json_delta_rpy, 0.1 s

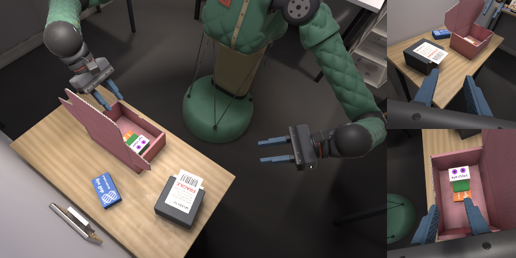R 805 -50 183, -3 55 -84, 100 6 0, 40. L 692 405 209, 51 -75 -43, -84 -54 -4, 40. Base. Camera 1054 367 788, -45 -23 -86, -57 82 8

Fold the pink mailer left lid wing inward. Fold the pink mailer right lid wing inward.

{"right": {"position": {"x": 2.6, "y": -10.0, "z": 9.3}, "rotation": {"roll": -2.1, "pitch": 0.4, "yaw": 0.2}}, "left": {"position": {"x": 8.6, "y": -10.7, "z": 5.1}, "rotation": {"roll": 2.1, "pitch": 0.4, "yaw": -1.1}}}
